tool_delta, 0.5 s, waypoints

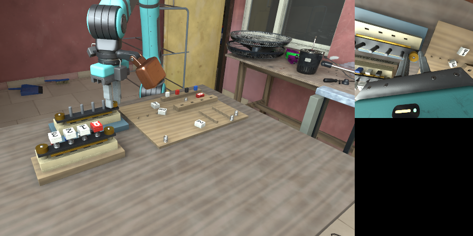R -176 323 699, 0 100 0, 46 0 89, 24. Camera 402, 2 47 88, 100 -5 0

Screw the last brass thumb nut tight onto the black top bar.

R500501500500500634496
